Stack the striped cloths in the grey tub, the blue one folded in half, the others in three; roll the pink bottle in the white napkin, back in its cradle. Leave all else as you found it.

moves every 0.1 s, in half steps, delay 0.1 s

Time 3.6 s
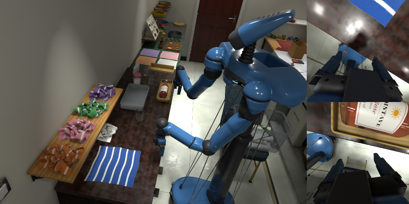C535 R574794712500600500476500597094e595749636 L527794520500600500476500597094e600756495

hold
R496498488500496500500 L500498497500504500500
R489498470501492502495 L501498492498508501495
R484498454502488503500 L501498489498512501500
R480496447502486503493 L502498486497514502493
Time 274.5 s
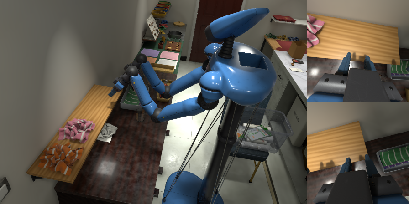C535 R453715611441580514524500597043e537731603 L441715562442580514523500597043e520731531

B495561507
B496561507
B496559507
B496556507
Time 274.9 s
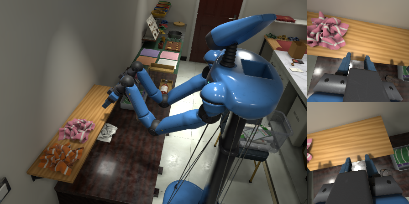C535 R448715580441580513521500598043e531731574 L437715531441580513521500598043e516731502

B495554506
B496551506
B496548505
B497544505
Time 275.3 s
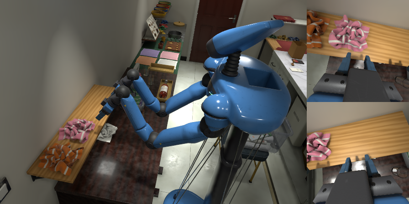C535 R443715549441580511519500598043e526731543 L433715500441580512519500598043e512731470

B497540505
B497536504
B497531503
B498526503
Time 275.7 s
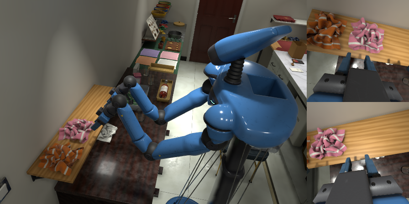C535 R440715531441580511518500598043e524731529 L431715482441580511518500598043e511731456

B499521503
R501500504500500500500 B499515502
B499510501
hold
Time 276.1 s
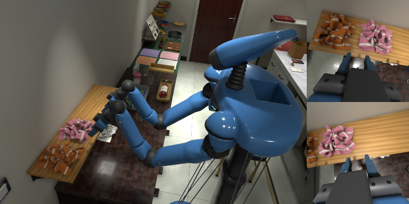C535 R439715520441580510517500598043e523731519 L430715471441580510517500599043e510731446

hold
hold
hold
hold
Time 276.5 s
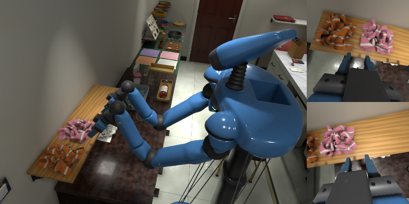C535 R439715520441580510517500599043e523731517 L430715471441580510517500599043e510731445

hold
R493504495500492497500 L497506502503504500497
R486508496501482494497 L495514509506508501500
R480510498502476493500 L492518516506510501500
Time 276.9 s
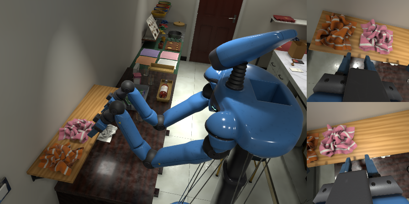C535 R438715519441580509515500599043e523730518 L430715471441580511518499598043e510731445

R476512499501472492500 L491520517508512501496
R473514496500468490500 L489524519508514501500
R474516493500466490500 L489526519508516501500
R472516494501468492500 L488526520511516501500
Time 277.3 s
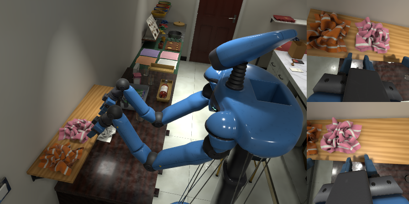C535 R433718519446584497494499600040e520727521 L428720475442579521527494596036e511733442

R471516492501468492497 L488526520511516501496
R471516492501472492500 L488526517508514501500
R474520493502476493500 L488526517506510501500
R476522496501482494500 L488524517506508501500
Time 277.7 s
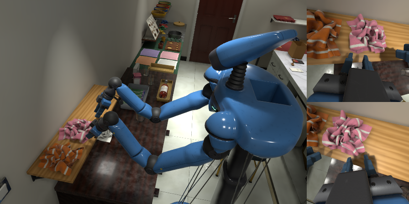C535 R426722517454588486470499595037e515721524 L425726479445576533538487592032e512735439

R479520496500488497500 L488524514
R481524495 L488522510
R481528492 L486522508500502500497
R484530492500500500500 L485520507500502500497
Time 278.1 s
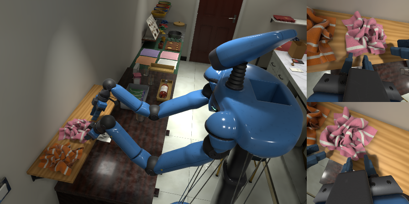C535 R421728516458589482461500592037e514717524 L421732482446575537541485590032e513736439

R487530493 L484516505
R491528495 L481512505500500500497
R492526496 L481510505
R493522498 L484506505
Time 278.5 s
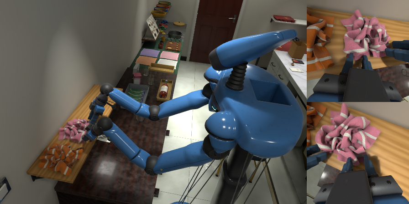C535 R418734514458589482461500592037e514718524 L418736483446576538542485589029e512735439

R495518497 L488504504
L494502502
hold
hold
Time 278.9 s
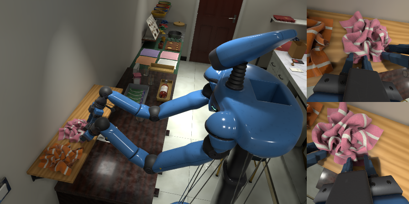C535 R417738514458589482461500592037e514718523 L415737484446576538542485589029e511734439

hold
hold
hold
R501500502 L501500502
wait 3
R502488503500500500497
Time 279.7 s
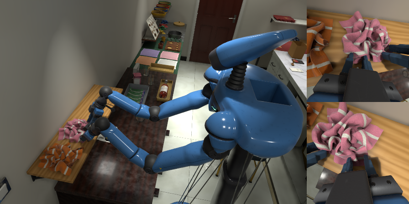C535 R417738514458589482461500592037e514718524 L415737485446575538542485590029e511734439

R505478506500500500493
R505474506
R505478506500500500485
R500484510
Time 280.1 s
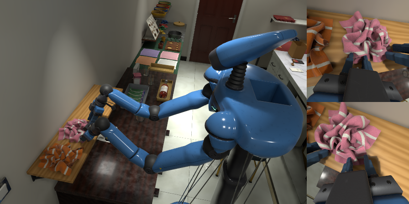C535 R417734515458589482461500592031e514718524 L415737485446575538542485589029e511734439

R497490515500500500491
R494494518
R492498516
R495504509
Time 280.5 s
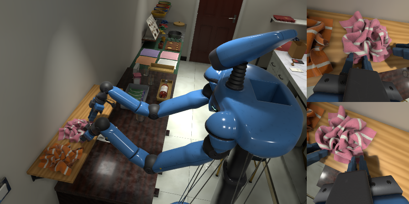C535 R417732518458589482461500592013e512715526 L415737485446575538542485589029e511734439

R497508502
R497512500
R499514498
R499518498
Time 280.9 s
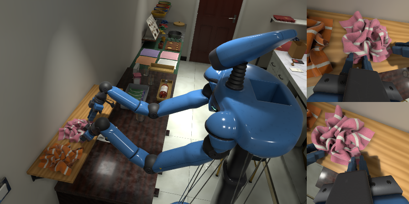C535 R416734519458589482461500592013e513715526 L415737485446575538542485589029e511734439

R499518498
R499516498
R500512497500500500518
R504508492
